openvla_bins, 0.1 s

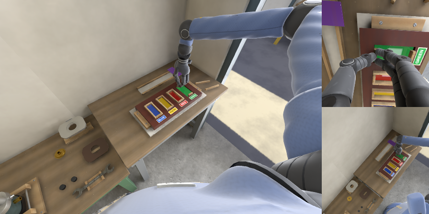R 131 -168 966, 0 59 81, 63 63 -46, 0, tips 0 -9 176, 15 9 177, -15 9 178. Base. Head -13 53. Camera 743, 0 -60 -80

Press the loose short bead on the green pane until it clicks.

129 125 125 128 128 128 0 128 127 128 128 129 128 128 128 128 128 128 128 128 128
